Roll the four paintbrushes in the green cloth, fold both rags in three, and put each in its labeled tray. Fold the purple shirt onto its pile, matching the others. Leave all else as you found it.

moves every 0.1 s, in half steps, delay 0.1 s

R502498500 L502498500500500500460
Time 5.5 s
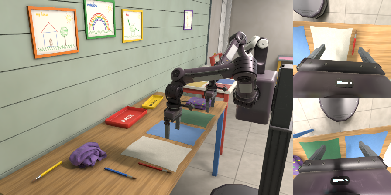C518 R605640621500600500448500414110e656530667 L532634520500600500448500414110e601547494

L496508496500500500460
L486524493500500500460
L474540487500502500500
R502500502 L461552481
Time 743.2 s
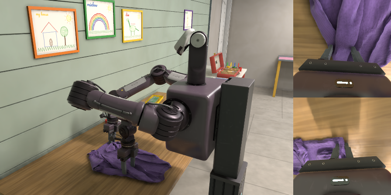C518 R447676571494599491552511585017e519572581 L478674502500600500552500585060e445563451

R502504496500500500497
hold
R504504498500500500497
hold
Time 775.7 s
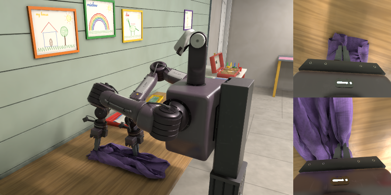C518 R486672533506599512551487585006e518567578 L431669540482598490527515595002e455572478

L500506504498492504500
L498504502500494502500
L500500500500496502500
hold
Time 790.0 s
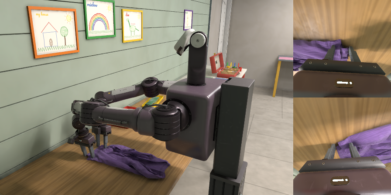C518 R434676559499598482585491449041e507586563 L422676535516598509415509551045e448586467

R502506500502500500497
L502504500500500502497
R502506500500500502497
R502506500500500502500 L500506500502500502497
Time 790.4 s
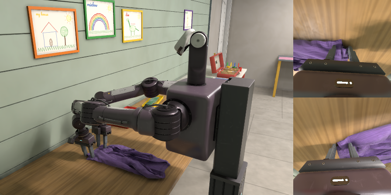C518 R434676559500598482585491449036e506586563 L422676534516598508415509552039e448586468

R502506500500500502497 L500504500
R502506500 L500504498500500500497
R502506502502500500497
L502506500500500502497
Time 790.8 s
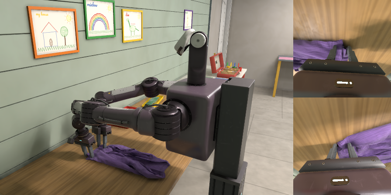C518 R435676559500598482585491449031e507586563 L422676534516598509415510552034e448586468

R502504500500500502497
L502506500502500502497
R502506502500500502497
L500506498500498500497
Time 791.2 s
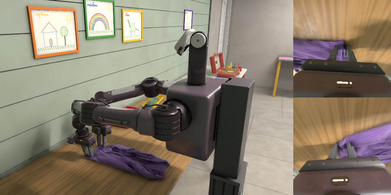C518 R434676559500598482586491449025e507586563 L422676535516598509415509552029e448585467

R504506500502500502497
L500506500500500502497
R502506502500500500497 L502504500
L502504498500500502497
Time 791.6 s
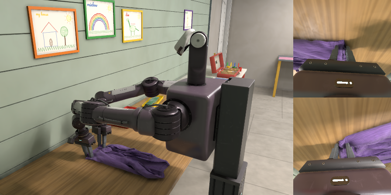C518 R435676559499598482586491449020e507586564 L422676535516598509415509552024e448586467

R502506500502500502497
L500504500500500500497
R504504502500500500497
L502506498500500500497
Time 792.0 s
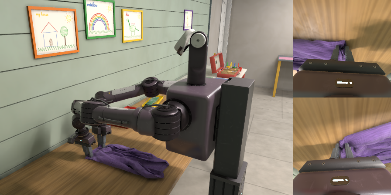C518 R434675559499598482586491449015e507586564 L422675535516598509415509552019e448585467

R502506500500500502497 L502506498
L502506498500500502497
R504506502502500500497
L502506500500500500497
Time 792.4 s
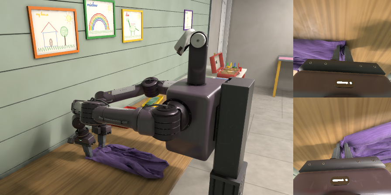C518 R434675559499598482586491449011e507586563 L422675534516598509415509552014e448585467

R504506500500500500497
L502506500500500500497
R504506502500500502497
hold
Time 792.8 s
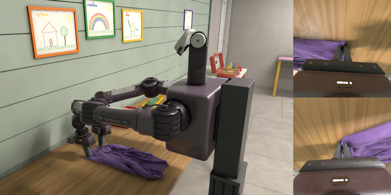C518 R434676559500598482586491449004e506586563 L422675535516598508415509552009e448585468

hold
R506506500 L504506498
R508506498 L506506496
R510506498500500500508 L508506496
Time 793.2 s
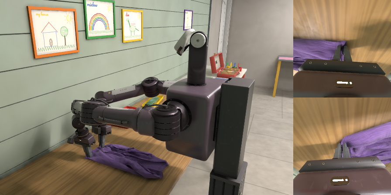C518 R434675559499598482586492449004e507586564 L422675534516598509415509552009e448585468

R512504496 L510506496500500502497
R514506495 L512506494
R514506493 L512504492
R514504493 L512504492
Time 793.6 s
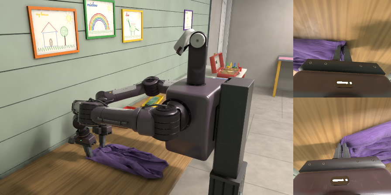C518 R435675559499598482586492449005e508585566 L423675534515598509415508552006e447585465

R514504493 L512506494
R512506496 L510506494
R510506496 L510504494
hold
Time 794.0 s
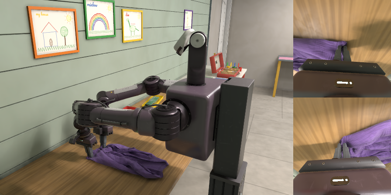C518 R437675558499598482586492449005e510585569 L424675533515598509415508552006e446585463

L506506496
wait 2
R508504498500500500490
hold
L506504496
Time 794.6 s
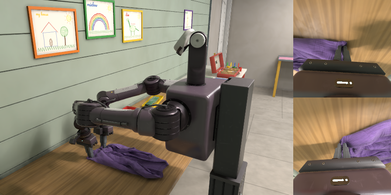C518 R437675558499598482586492449005e510585569 L425675533515598509415508552006e446585463

hold
L504504496
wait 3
R508498498502502502500 L506496496502498502500
R510488498506502506500 L508486496504498508500
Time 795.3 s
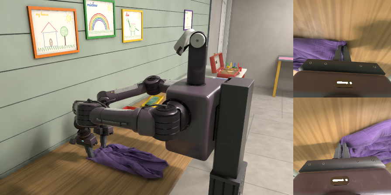C518 R437675558499598482586492449004e510585570 L425675533515598509415508552006e446585463

R512474498508500512500 L510474496508500512490
R512464496509500516500 L512464496511500514500
R514462495509500516500 L514460495511500516500
R514462495509500516500 L514462495509500516500
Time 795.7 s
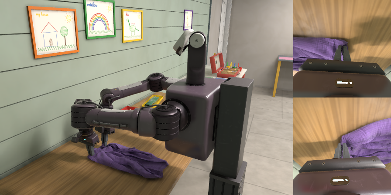C518 R439671557491599488586501448004e516582578 L426671532507599514414499552006e443583453

R516462493509500516500 L516464493509498516500
R522462491511500516500 L520462491511498516500
R526460489511500516500 L526460489511500516500
R530460487509500514500 L530458487509500514500
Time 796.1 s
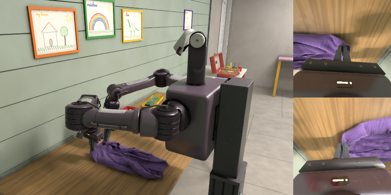C518 R442663556479598495585515449004e524577586 L430663531495598521415485550005e441580444

R532460487509500514500 L530460487509500514500
R532462487509500514500 L532462487509500514500
R532462487509500514500 L532462487509500514500
R532462487509500514500 L530462487509500514500e501482482
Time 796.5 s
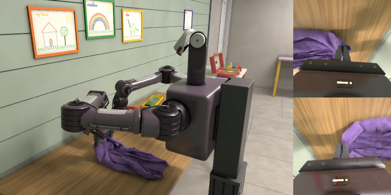C518 R449654553468595501582528450004e531574592 L436654528485595528417472549005e441577436

R528464487508500512500 L530464489507500514500e502480488
R526468489506500510500 L528466489506500512500e502486490
R522474491504500510500 L522474491504500510500e502488494
R516480493504500508500e510488504 L514480493504500508500
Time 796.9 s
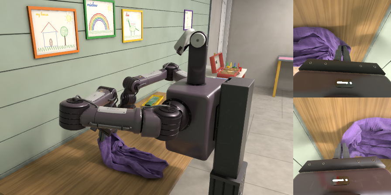C518 R455646551460591507579538452004e536570595 L442646526475591533420462547004e441573432

R510488496 L510490498
hold
hold
hold
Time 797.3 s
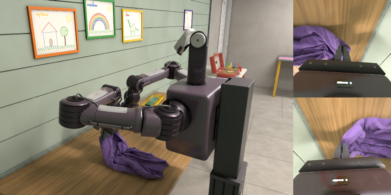C518 R457644550457590508578542453004e538569595 L444643525472590535422458546004e441571432

L502498498
hold
B495500500
B484500500
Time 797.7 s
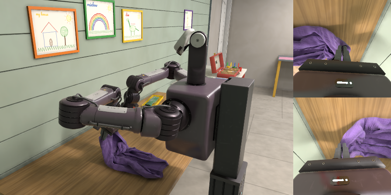C518 R457644550457590508578541453004e538569595 L444644525473590535422458546004e441571432

B469500500
B457500500
B447500500
R504496498502500502500 B442500500
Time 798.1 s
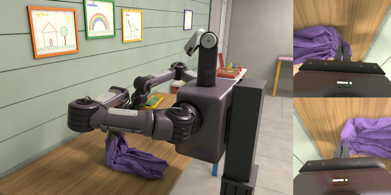C518 R469644542457590508578541453004e548568589 L457643517473590535422458546004e452571425

B441500500
B444500500
B451500500
B462500500
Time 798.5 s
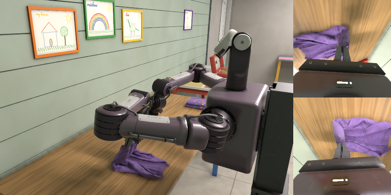C518 R491643529457590509578542453004e570569575 L479643504472590535422458546004e473571412

B474500500
B488500500
hold
hold
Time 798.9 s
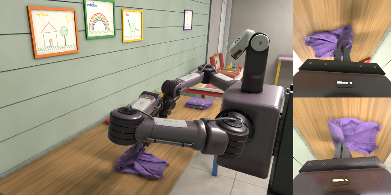C518 R499643524456590509577542453004e580569569 L487643499472590535422458546004e484571406

hold
hold
hold
hold
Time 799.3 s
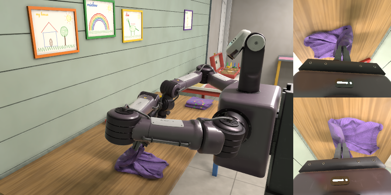C518 R499644524457590509578542453004e580569569 L486644499473590535422458546004e484571406

hold
hold
hold
hold
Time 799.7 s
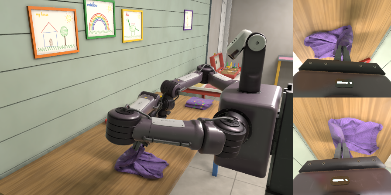C518 R499644524457590509578542453004e580569569 L486644499473590535422458546004e484571406

R510506498502500504500 L510506496502500504500
R516514495504500506500 L516516493504500506500
R522522493504500508500 L522524493504500508500
R526528491504500508500 L526528491504500508500
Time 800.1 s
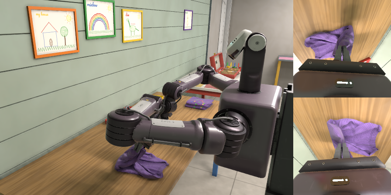C518 R501646523454588510576545454004e581569570 L488646498470588536423455545004e484572406

R528532491504500510500 L530530491506502510500
R526530491506500510500 L528530491506502510500
R528530491506498510500 L528530491506500510500
R528530491506498510500 L528530489506500510500
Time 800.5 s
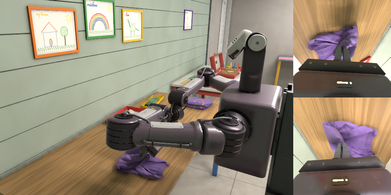C518 R506653522448585513573552456004e582573571 L494653497464584540427448544004e483576406

R526530491504500510500 L528530491504500510500
R526530491504500508500 L528530491504500510500
R526530491506500508500e496518500 L528530489506500510500
R526530489506500510500e496516498 L528532487506500508500
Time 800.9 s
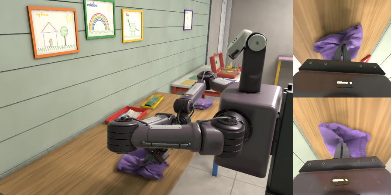C518 R512660520443581516570558458004e583578572 L500660495458580543431442542004e483581410

R526530487504500508500 L528530487504500508500e501520518
R526530487504500508500 L528530487504500508500e503518522
R524528489504500508500 L526528489504500508500
R522526491504500508500 L522524489504500506500
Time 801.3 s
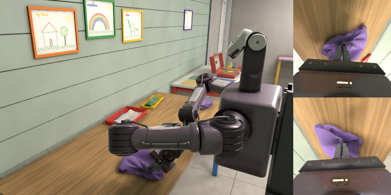C518 R517667518438576519566564460004e583582572 L505667492454576546434436540004e483585414

R518518491504500506500 L518518491504500506500
R514512493 L514514493
R508506496502500502500 L510506496
hold
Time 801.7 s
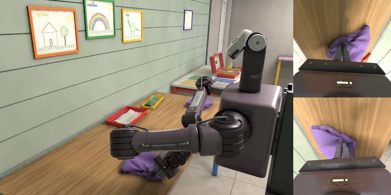C518 R520671517436574521564567461004e583586572 L508671491451573547436433538004e484590416

L502498500
hold
hold
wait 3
L502498500500500502500
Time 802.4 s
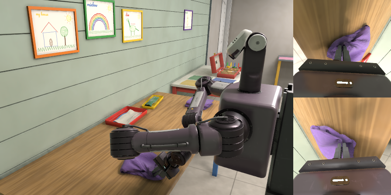C518 R520671517435573521564567462004e582586572 L508671491452574547436433538004e484590416

hold
hold
R506500496 L508500496
R508500492 L512500494
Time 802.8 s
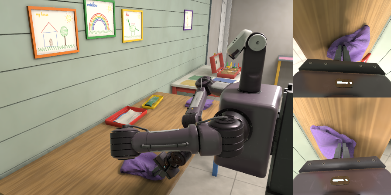C518 R520671517435573521564567462004e582586572 L508671491451573547436433538004e484591416

R508500494 L510498496
L506498498
hold
R500498498
hold
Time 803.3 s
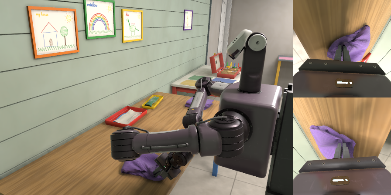C518 R521671516435573521564567462004e582587572 L509671490451573547436433538004e484592417

R502498498500500500516 L502498498500500500515
hold
hold
R500498498
hold
